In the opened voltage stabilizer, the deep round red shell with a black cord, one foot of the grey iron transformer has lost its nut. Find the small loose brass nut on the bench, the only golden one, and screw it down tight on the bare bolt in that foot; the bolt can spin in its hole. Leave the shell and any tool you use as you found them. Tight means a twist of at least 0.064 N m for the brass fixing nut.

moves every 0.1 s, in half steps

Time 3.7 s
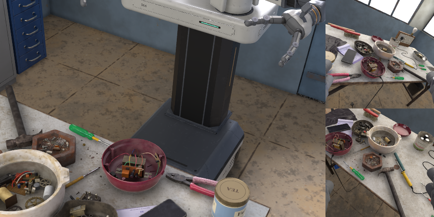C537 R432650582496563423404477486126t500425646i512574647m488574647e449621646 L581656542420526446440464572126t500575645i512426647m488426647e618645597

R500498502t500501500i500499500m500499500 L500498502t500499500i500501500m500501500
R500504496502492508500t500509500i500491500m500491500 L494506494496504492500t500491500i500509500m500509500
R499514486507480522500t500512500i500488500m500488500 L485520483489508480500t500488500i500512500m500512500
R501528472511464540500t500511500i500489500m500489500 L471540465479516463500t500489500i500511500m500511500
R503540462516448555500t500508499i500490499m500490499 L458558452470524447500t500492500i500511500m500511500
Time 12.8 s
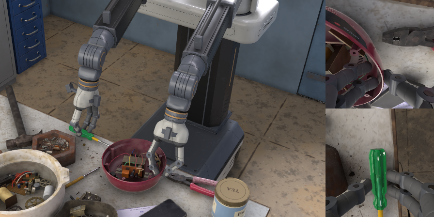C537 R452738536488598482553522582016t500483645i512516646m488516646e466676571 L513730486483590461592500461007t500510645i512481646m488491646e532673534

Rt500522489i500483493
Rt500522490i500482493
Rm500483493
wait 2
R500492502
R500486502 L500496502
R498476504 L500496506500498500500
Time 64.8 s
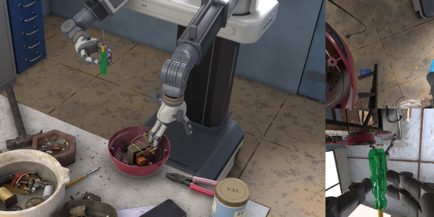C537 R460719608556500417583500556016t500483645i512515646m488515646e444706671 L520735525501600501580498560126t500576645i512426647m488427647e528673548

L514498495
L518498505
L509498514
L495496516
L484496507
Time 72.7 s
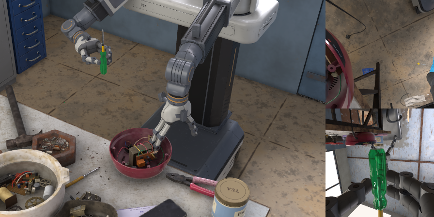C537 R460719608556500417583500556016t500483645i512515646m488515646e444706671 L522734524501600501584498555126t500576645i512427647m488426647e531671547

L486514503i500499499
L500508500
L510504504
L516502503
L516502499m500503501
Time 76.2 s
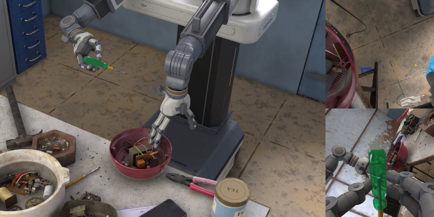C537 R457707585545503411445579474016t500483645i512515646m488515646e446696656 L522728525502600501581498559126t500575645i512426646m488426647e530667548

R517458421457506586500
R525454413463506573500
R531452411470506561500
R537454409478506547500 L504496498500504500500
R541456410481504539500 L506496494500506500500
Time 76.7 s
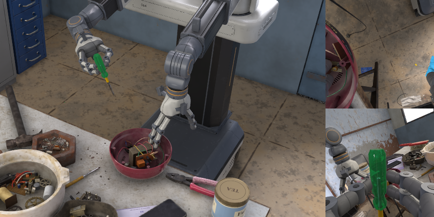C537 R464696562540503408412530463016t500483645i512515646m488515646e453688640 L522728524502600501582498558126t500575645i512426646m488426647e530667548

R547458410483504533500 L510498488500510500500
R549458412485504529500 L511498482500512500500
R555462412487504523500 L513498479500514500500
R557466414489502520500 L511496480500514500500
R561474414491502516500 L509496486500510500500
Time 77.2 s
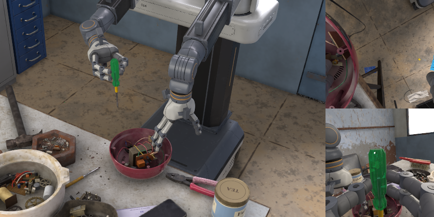C537 R477687539537501407407505463016t500483645i512515646m488515646e463682621 L525728519502600501587498549126t500575645i512426646m488426647e532667543

R561482414492502512500 L508496490500508500500
R557496410496502508500 L506498496
R549508406498502506500
R538516403
R530520405
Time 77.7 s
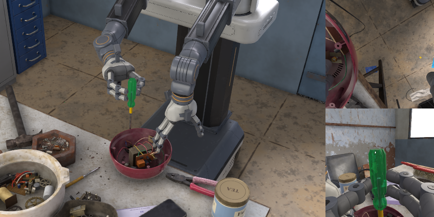C537 R489688515536500407407499464016t500483645i512515646m488515646e473683599 L526728518502600501589498546126t500575645i512426646m488426647e533667542

R521520421500500498500
R516516443
R507508472500500498500 L500496502
hold
hold
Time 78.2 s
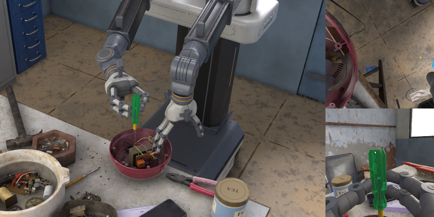C537 R492691505536500407407500464016t500483645i512515646m488515646e475687586 L526728518502600501589498546126t500575645i512426646m488426647e533667542

hold
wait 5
R500500504
R500508504
R500516502
R500520502
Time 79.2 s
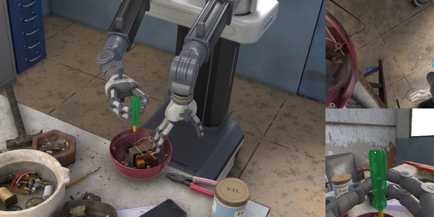C537 R492694505536500407407500464016t500483645i512515646m488515646e475688586 L526728518502600501589498546126t500575645i512426646m488426647e533667542

R500518502
R500512502
R500506502
R500504502
R500504502
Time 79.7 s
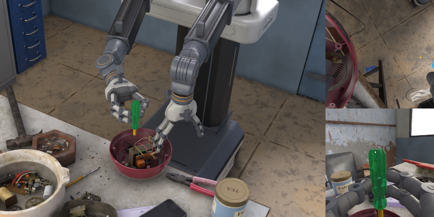C537 R492697505536500407407500464016t500483645i512515646m488515646e475691586 L526728518502600501589498546126t500575645i512426646m488426647e533667542

hold
hold
hold
hold
hold
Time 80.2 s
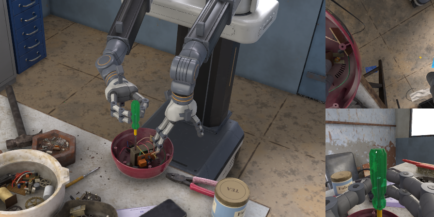C537 R492697505536500407407500464015t500483645i512515646m488515646e475692586 L526728518502600501589498546126t500575645i512426646m488426647e533667542

hold
hold
hold
hold
hold
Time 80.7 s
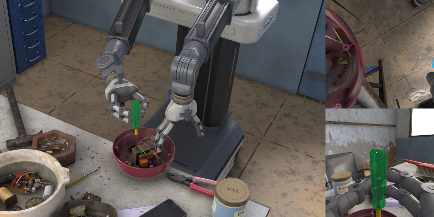C537 R492697505536500407407501464015t500482645i512515646m488514646e475692586 L526728518502600501589498546126t500575645i512427647m488426647e533667542

hold
hold
hold
Li500497499
Lm500499500
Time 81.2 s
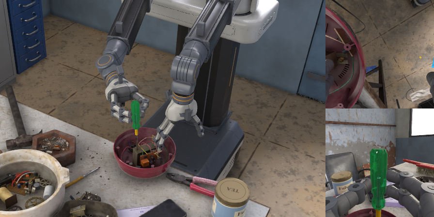C537 R492697505536500407407501464015t500482645i512515646m488514646e475692586 L526728518502600501588498547126t500575645i512428647m488427647e533667542

L498500502i500496498
L496512504i500495498m500498499
L496526508
L496534510i500495498
L496532510
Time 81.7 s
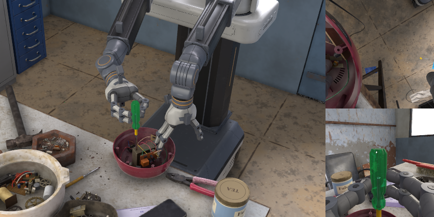C537 R492697505536500407407501464015t500482645i512515646m488514646e475692586 L526733519502600501588498547126t500575645i512426646m488425646e533670543

L496522502i500496499
L498510496
L508504500
L512504506i500497499
L505504514
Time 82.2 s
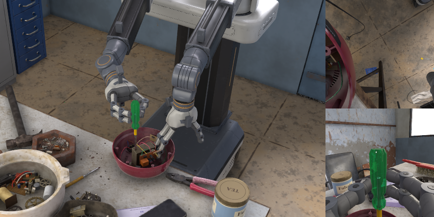C537 R492697505536500407407500464015t500482645i512515646m488514646e475692586 L527735520501600501589499546126t500575645i512420645m488425646e534673543

L493502514i500502501m500501500
L484500509i500505501
L486498497i500505501
L496498488i500503501
L507498486m500499500
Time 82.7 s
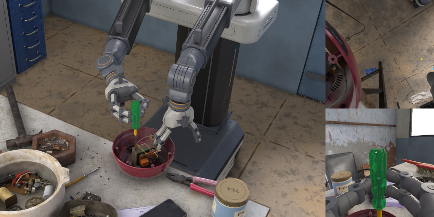C537 R492697505536500407407500464015t500482645i512515646m488515646e475692586 L525736520502600501589498546126t500576645i512427647m488428647e532673543

L516498491
L518496503m500497500
L509496514m500499500
L495496516
L484498507i500502501m500501500
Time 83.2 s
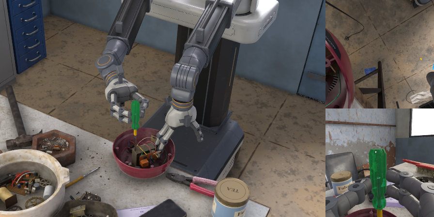C537 R492697505536500407407500464015t500482645i512515646m488515646e475692586 L526736521502600501588498547126t500575645i512425646m488426647e533673544

L484498499m500501500
L494498490
L506498488
R500504502 L516498493
L518498503m500498499
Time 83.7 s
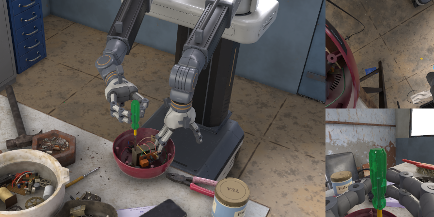C537 R491697505536499407407500464015t500482645i512515646m488515646e475692586 L526736520502600501589498546126t500575645i512425646m488427647e533673542

L509498514
L495498514m500499500
L484498509
L484498499
L494498490
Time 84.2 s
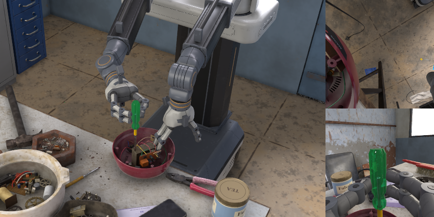C537 R492697505536499407407500464015t500482645i512515646m488515646e475692586 L525736521502600501588498547126t500575645i512426647m488427647e532673544

L505500486
L516500493
L518498503
L509498514
L495498514
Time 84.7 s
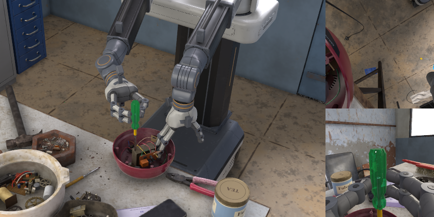C537 R492697505536499407407500464015t500482645i512515646m488515646e475692586 L527736521502600501589498546126t500575645i512425646m488426647e534673544

L484498509
L484498499
L494498490
L505498486
L516498493
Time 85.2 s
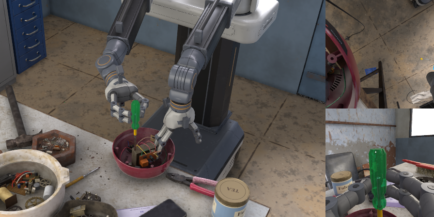C537 R492697505536499407407500464015t500482645i512515646m488515646e475692586 L525736519502600501589498546126t500575645i512426647m488427647e532673543

L518496503m500498499
L507496514m500499499
L495498516
L484498509
L484498499
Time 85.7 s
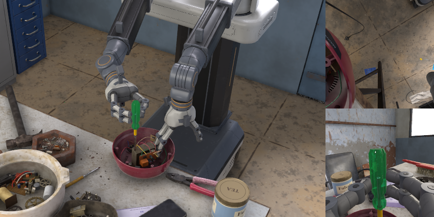C537 R492697505536499407407500464015t500482645i512515646m488515646e475692586 L525736521502600501588498547126t500575645i512426647m488426646e533673545

L492498488m500499500
L505500486
L516498493
L518498505
L509498514
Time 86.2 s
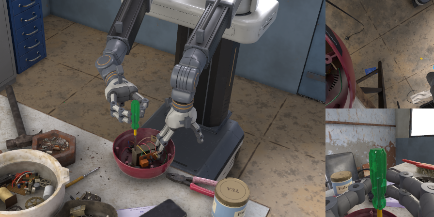C537 R492697505536499407407500464015t500482645i512515646m488515646e475692586 L527736520502600501589498546126t500575645i512424646m488426647e534673543

L495498516
L484498509
L484498499
L494498488
L505498486
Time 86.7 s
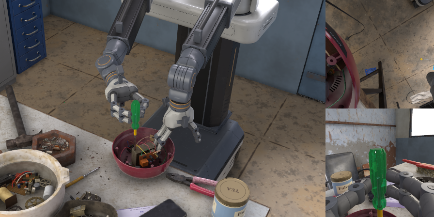C537 R492697505536500407407500464015t500482645i512515646m488515646e475692586 L525736520502600501589498546126t500575645i512426647m488427647e532673543

L516498493
L518498503
L509498514i500501500
L495498516
L484498509
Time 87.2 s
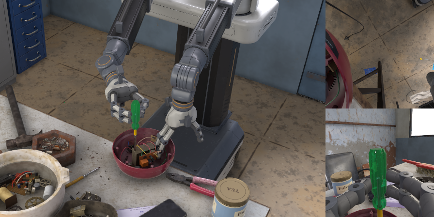C537 R492697505536499407407500464015t500482645i512515646m488515646e475692586 L526736521502600501588498547126t500575645i512426647m488427647e534673544

L484498499
L494498488
L505498486
L516498493
L518498503
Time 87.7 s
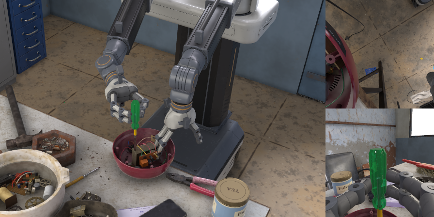C537 R492697505536499407407500464015t500482645i512515646m488515646e475692586 L526736520502600501589498546126t500575645i512425646m488426647e533673542

L509498514
L495498516
L484498509i500502501
L484496501i500501500
L494494496
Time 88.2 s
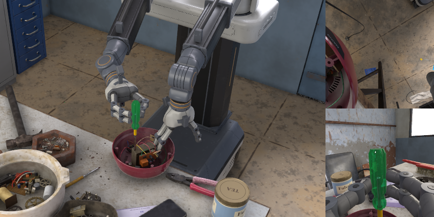C537 R492697505536500407407500464015t500482645i512515646m488515646e475692586 L525736521502600501588498547126t500575645i512427647m488426647e532673544

L506488496
L514464491i500499500
L514446489
L508458494
L502482498
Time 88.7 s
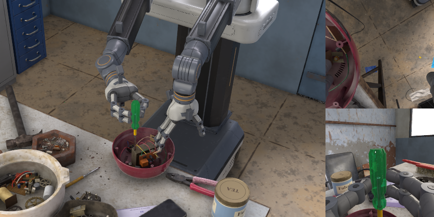C537 R492697505536499407407500464015t500482645i512515646m488515646e475692586 L527728519502600501589498546126t500575645i512426646m488426647e534667542

hold
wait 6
L496512506500498498500
L492524512502496498500
L491532514502494496500
L492528512502494496500
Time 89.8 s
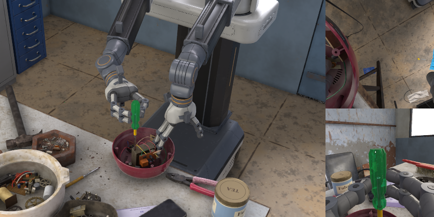C537 R492697505536500407407500464015t500482645i512515646m488515646e475692586 L526732521503600502587496548126t500575645i512426646m488426647e532670543

L494520502
L498512496
L508504498
L514500505
L506498512i500502501
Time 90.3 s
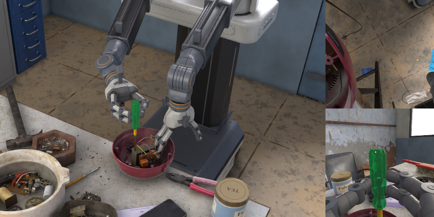C537 R492697505536499407407500464015t500482645i512515646m488515646e475692586 L526736521504600503587495549126t500575645i512423646m488426647e532673543

L495496514i500503501
L486496507i500503501
L484498499i500501500
L492498490
L504498488
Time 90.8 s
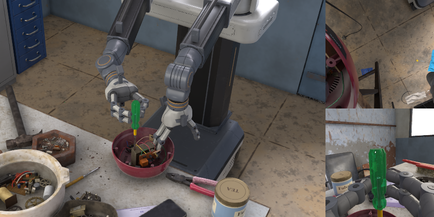C537 R492697505536500407407500464015t500482645i512515646m488515646e475692586 L524736522505600503586495550126t500575645i512427647m488426647e530673544

L516496495
L518496503
L508498512
L494498512i500502501
L486498509i500502501
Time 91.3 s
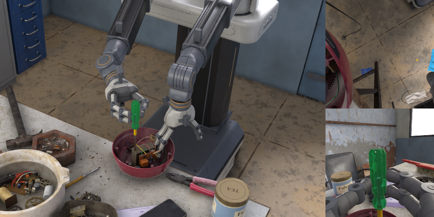C537 R492697505536500407407500464015t500482645i512515646m488515646e475692586 L526736522505600502587495550126t500576645i512426646m488426647e532673544

L486498501i500501501
L494498492
L504498488
L514498493
L518498503
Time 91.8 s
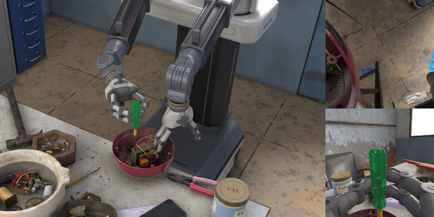C537 R492697505536500407407500464015t500482645i512515646m488515646e475692586 L525736521504600503587495549126t500576645i512425646m488426647e531673543

L508498512
L495496514
L486498507
L486498499i500501500
L494498490
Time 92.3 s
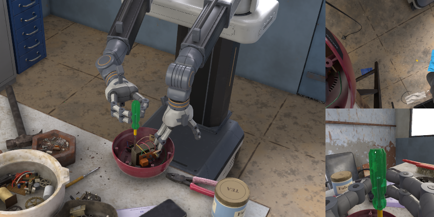C537 R492697505536500407407500464015t500482645i512515646m488515646e475692586 L525736522505600503586495550126t500576645i512427647m488427647e531673544

L504498488
L514498493
L518498503
L508498512
L497498514
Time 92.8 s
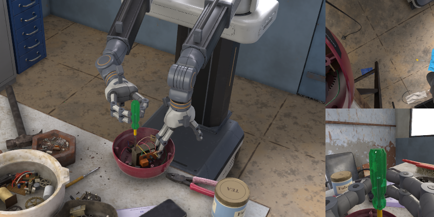C537 R492697505536499407407500464015t500482645i512515646m488515646e475692586 L526736522504600503587495549126t500576645i512426646m488426647e532673544

L486498509
L486498501
L494498492
L504498488
L514498493
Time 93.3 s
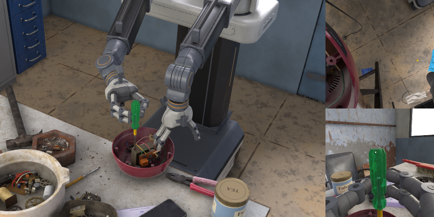C537 R492697505536500407407500464015t500482645i512515646m488515646e475692586 L524736521504600503587495550126t500576645i512426646m488426647e530673543

L518498503
L508498512
L495498514
L486498507
L486498499
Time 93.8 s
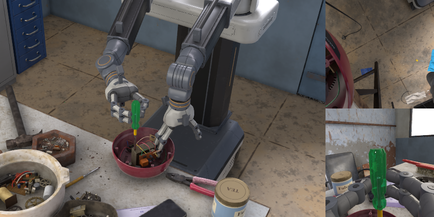C537 R492697505536500407407500464015t500482645i512515646m488515646e475692586 L525736522505600502586495550126t500576645i512426647m488426647e531673545

L494498490
L504498488
L514498493
L518498503
L508498512i500501501
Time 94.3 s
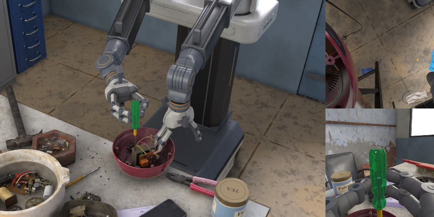C537 R492697505536500407407500464015t500482645i512515646m488515646e475692586 L526736521504600503587495549126t500576645i512424646m488426647e532673543

L497498514i500502501
L486498509
L486498501
L494498492
L504498488
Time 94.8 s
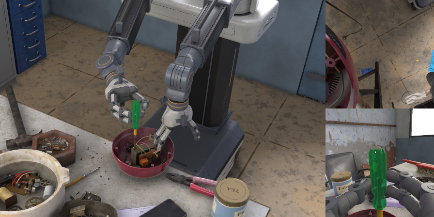C537 R492697505536500407407500464015t500482645i512515646m488515646e475692586 L524736522504600503586495550126t500575645i512426647m488426647e530673544

L514498493
L518498503
L508498512i500502501
L497498514i500503501
L486498507
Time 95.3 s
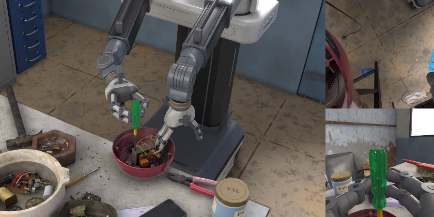C537 R492697505536500407407500464015t500482645i512515646m488515646e475692586 L526736522504600502587495550126t500575645i512426647m488426647e532673545

L486498499i500502501
L492498490
L504498488
L514498493
L518498503
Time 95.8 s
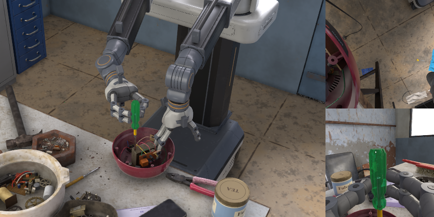C537 R492697505536500407407500464015t500482645i512515646m488515646e475692586 L525736521504600503587495549126t500575645i512426647m488426647e531673543

L508498512i500501500
L497498514i500501500
L486498509
L486498501
L494496496
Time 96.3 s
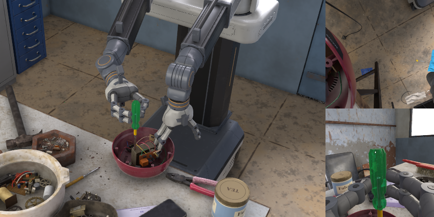C537 R492697505536500407407500464015t500482645i512515646m488515646e475692586 L525736522504600502586495550126t500576645i512427647m488426647e531673544

L506490496i500499500
L514468493498500504500
L516448491496500506500
L512458496
L506480500
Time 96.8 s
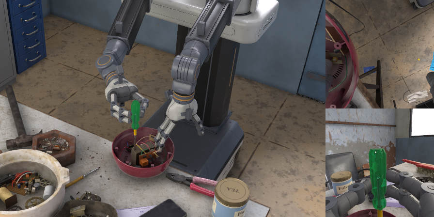C537 R492697505536500407407500464015t500482645i512515646m488515646e475692586 L527729521502600501587498550126t500575645i512426647m488426647e534667544

hold
L500498500
hold
L496506502
L492518506500498500500
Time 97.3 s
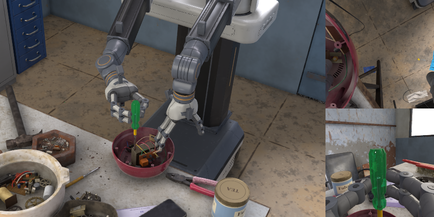C537 R492697505536500407407500464015t500482645i512515646m488515646e475692586 L526729521502600501587498550126t500575645i512426647m488426647e534667544

L488530508502498498500
L488532510502496498500
L492526506
L496516502
L500508498
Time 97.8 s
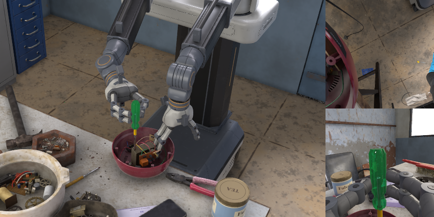C537 R492697505536500407407500464015t500482645i512515646m488515646e475692586 L524736522503600502586497552126t500575645i512426647m488426647e531673544

L504504502
L506502504
L506498506i500501500
L508498504
L510498502m500501500
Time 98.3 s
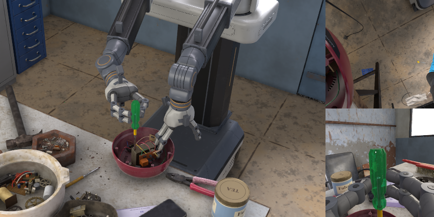C537 R492697505536500407407500464015t500482645i512515646m488515646e475692586 L526736523502600502586497551126t500575645i512425646m488425646e532674545

L508498502i500502500
L502492506
L496494508
L490500508
L490504502i500499500
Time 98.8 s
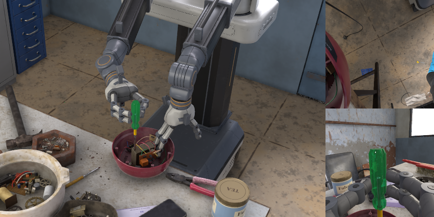C537 R492697505536500407407500464015t500482645i512515646m488515646e475692586 L526736524503600502585497552126t500575645i512427646m488428647e533673546

L492502496m500499500
L492498494
L490496496m500497499
L492496496i500499500m500497499
L500498494m500497499
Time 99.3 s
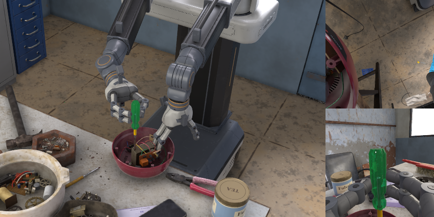C537 R492697505536500407407500464015t500482645i512515646m488515646e475692586 L524736522503600502585497552126t500575645i512426646m488426647e531673545

L506500496
L506502502m500499500
L506500504m500501500
L506498506
L508498504i500502501
